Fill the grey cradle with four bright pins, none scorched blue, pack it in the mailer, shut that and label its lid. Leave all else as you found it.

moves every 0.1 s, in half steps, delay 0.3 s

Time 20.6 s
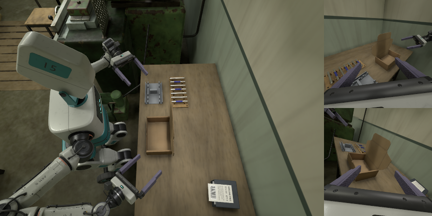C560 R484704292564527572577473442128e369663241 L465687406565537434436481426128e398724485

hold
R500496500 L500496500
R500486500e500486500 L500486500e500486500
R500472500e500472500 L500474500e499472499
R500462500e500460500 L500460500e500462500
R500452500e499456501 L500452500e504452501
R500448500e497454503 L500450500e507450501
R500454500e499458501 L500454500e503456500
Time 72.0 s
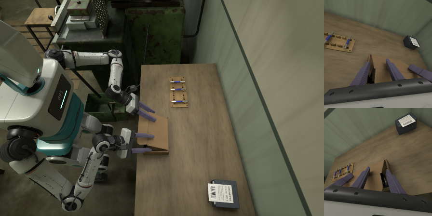C560 R485709319573564522478553418060e400711255 L489710358575563481510461409060e426681444

R486464491520514509500 L517500497527528496500
R486462494521514510500 L516500496527528496500
R487462496521514510500 L514500494524528496500
R489466500518514510500 L513498493523526497500
R491468506518514510500 L513498493521524496500
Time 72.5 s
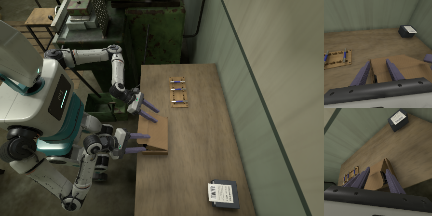C560 R479701317572565525466564431060e401711256 L493710357573565478484484403060e427673446

R498478521520514511500e531482512 L513498490518522496500
R501488535521514513500e531476506 L511500489514520497500
R504492541521514513500e530478510 L510500487513518496500
R503492542520512511500e527482513 L510498487513518496500
R503492540520510511500e524480510 L507498487513516496500
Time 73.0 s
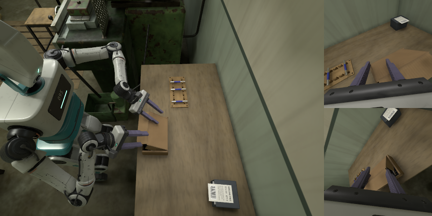C560 R477693319569567528451572450060e408709260 L496709355569567475462504408059e429668445

R503494534518510510500e518482507 L507500487510514496500
R503498520511506506500e510486496 L504500493506510497500
R501504507e500490489
Re497494489
hold
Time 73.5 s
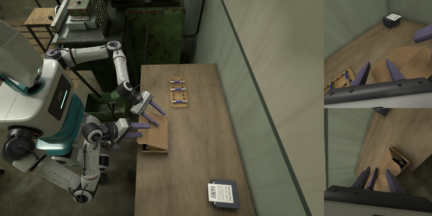C560 R478691330565568533439573469060e415703263 L498709352567568471449515415059e430665443

hold
hold
R487526504500502500500 L497504500500502500500
R473552510500504500500 L496508499500504500500
R472558508500506500500 L494510500500506500500
R479552507 L494510500
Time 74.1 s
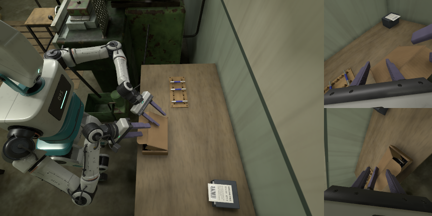C560 R478692330565568533439573469060e415702261 L498709352567568471448515416060e430665443

R493546504 L497508500
R506536503 L497504500
R511530500 L497506500
R514526500 L497506500
R514526500500502500500 L497506500
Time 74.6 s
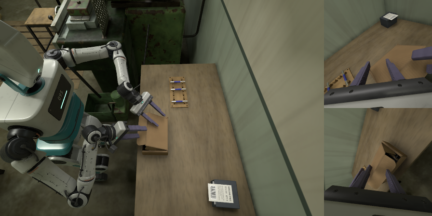C560 R473705332567568531438573471059e407709259 L497711352566568469446515417060e429666445

R514526500 L494508500
R514524500 L494508500
R516520499 L496510501
R511516497 L494512500
R507510499 L494512500501502501500
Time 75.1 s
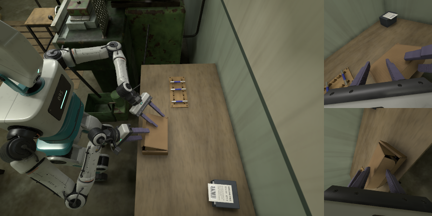C560 R476712332567568530438573472060e403711258 L496712352566568469446515417060e429667445

R503506500 L494514500
R497500497 L493516501e500498500
R480480486e492500491 L492522500
R468460473 L490526501
R488456453503504494500 L492530500
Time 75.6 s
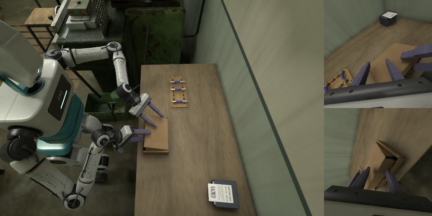C560 R477716332566569530437573472060e402712257 L495714352567568469446515417059e429668445

R523462435504512490500 L493530501
R556478428503518489500 L494530500
R574492427503524489500 L497528500
R581500426503526492500 L500520500
R581502426503526492500e500502503 L501506501
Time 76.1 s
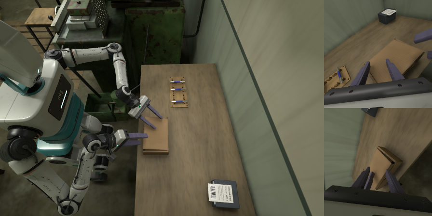C560 R475708322570565529440576476060e398710251 L494720352567568468446515417059e428671446

R581506426501526490500 L503480503
R578512426501526490500 L508456509
R578512426500526489500 L522448526501508501500
R577514427500524486500 L536458543503516503500
R577518430499520484500 L548468554501518504500
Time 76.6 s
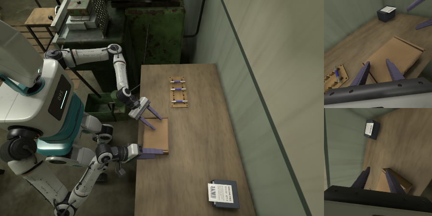C560 R496708302580558513442581491060e397709249 L493722352566568468445515418060e428672446

R577522430499518484500 L548476554500518503500
R577524430499516482500 L538482544501514501500
R575526431499514479500 L527488530501510501500e494486511
R575530434499510476500 L514494514e497488506
R574530438497506472500 L506498509
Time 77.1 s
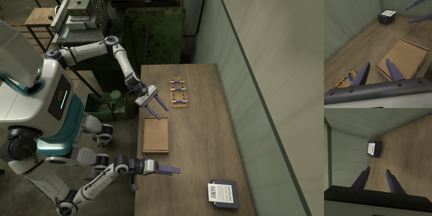C560 R517712282588548496452588502060e398710251 L503711363560570462435515425060e425664454

R568528455496498470500
R562524472496492470500 L501502501
R552518488497492475500
R542514500500494480500
R525508506500496489500
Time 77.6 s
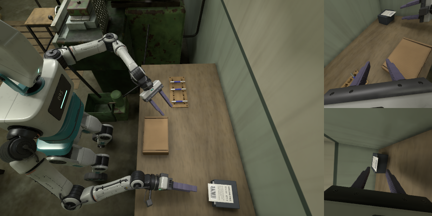C560 R538720264596527489473596503060e400713257 L507709368558571459432514428060e424662456

R510504504499498496500
R503500500
hold
hold
hold
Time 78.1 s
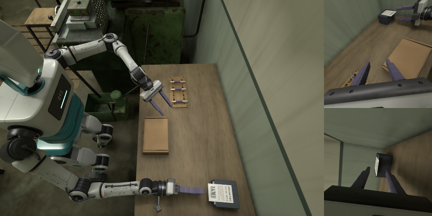C560 R547723263599512493488599501060e405714265 L507710368558571459432515428060e424662456

R514500500500500500466
R530500499
R535500499500502500500
R533500496
R533500496500502500500
R530500496
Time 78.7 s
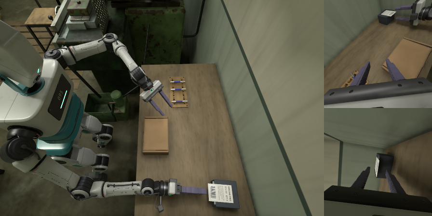C560 R550723263599512493488599501060e408712266 L507710368558571459432515428060e424662456

R517500500
hold
R500502500
hold
L500500500
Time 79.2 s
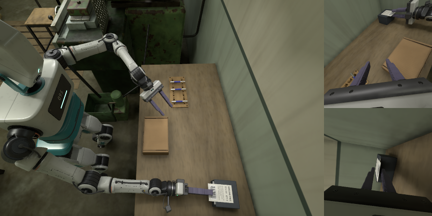C560 R558723262599512492488599501026e417706272 L507710368558571459432515428060e424662456

R500500500500500500474
hold
hold
hold
hold
hold
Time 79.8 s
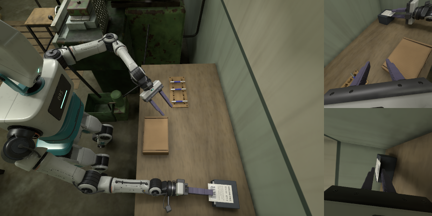C560 R558723262599512492488599501023e417706272 L507710368558571459432515428060e424662456

R499500499
R494490500
R489478500
R482464501
R477450500
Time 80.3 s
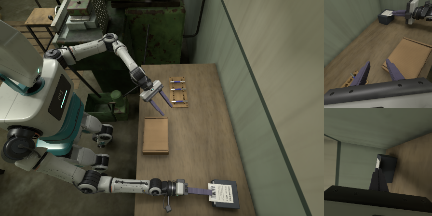C560 R558723262599512492488599501000e417706272 L507710368558571459432515428060e424662456

R469440503
R459432510
R442446532501500501500e459520470
R430464555500498503500e455532488
R427484572500498503500e455536500
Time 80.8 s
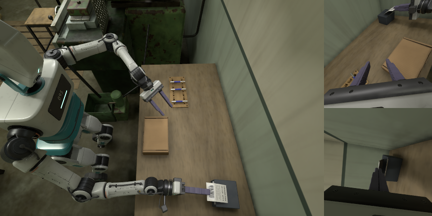C560 R552712262599512492488599501000e411707263 L507710368558571459432514428060e424662456

R427494580500498503500e459536510
R426502584500496503500e460538517
R426504581500496503500
R427504583500498503500
R427504583501498504500
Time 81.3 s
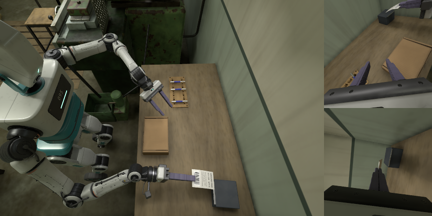C560 R534704278599515493485599501000e399715259 L507710368558571459432514428060e424662456

R427504583501496504500
R427504583500496503500
R427502583500498503500
R427502583499498504500
R427504583499496504500
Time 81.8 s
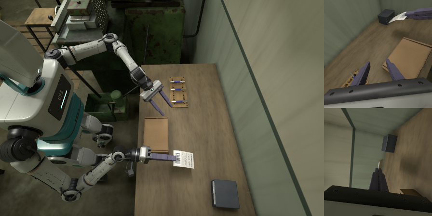C560 R514705300598519496481598501000e390724266 L507710368558571459432515428060e424662456

R427506583501496504500
R429506582501498504500
R434510582500498503500
R457520570500498503500
R480528554
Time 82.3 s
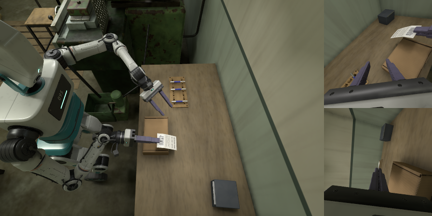C560 R493706323597522499478597500000e382731278 L507710368558571459432515428060e424662456

R494520528
R500508508
hold
hold
R500500500
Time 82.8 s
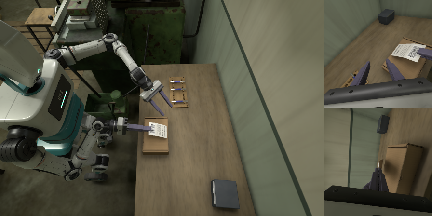C560 R483711339597524500476597500000e377734289 L507710368558571459432515428060e424662456

hold
R500508500 L500504486
R499520499 L500508458
R496530499 L500514432
R493530499 L499518417
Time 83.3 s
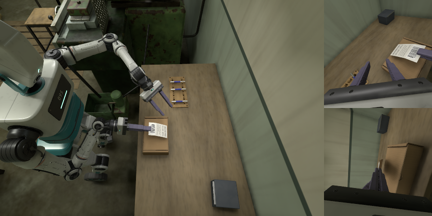C560 R483711339597524500476597500000e377734289 L507710368558571459432515428060e424662456

R489528500 L501522421
R489528500 L500522435
R492522500 L500524458
R494512500 L500528475
L500530486
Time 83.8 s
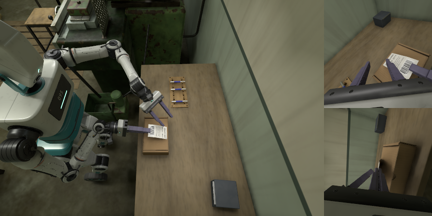C560 R482718339597524500476597500000e373734287 L507714350558571459432515428060e430665443

L499532490e501510490
L500524494
L500510497
L500506500500498500500
hold
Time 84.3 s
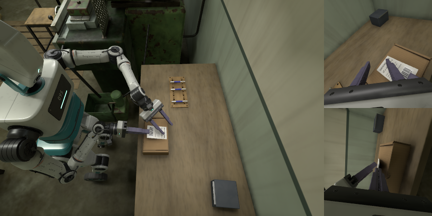C560 R480721339597524500476597500000e370734286 L507722343558571460432515428060e432668436

hold
R500498500500500500513
hold
hold
R500502500
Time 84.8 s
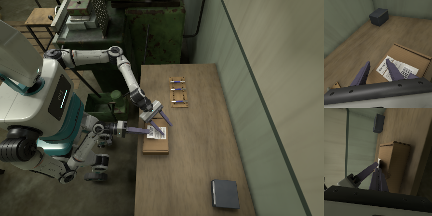C560 R480721339597524500476597500000e370734286 L507723343558571460432514428059e432669436

R492502500
R472500500
R456496498 L497496500
R453496493 L487484501
R453494484 L470480501
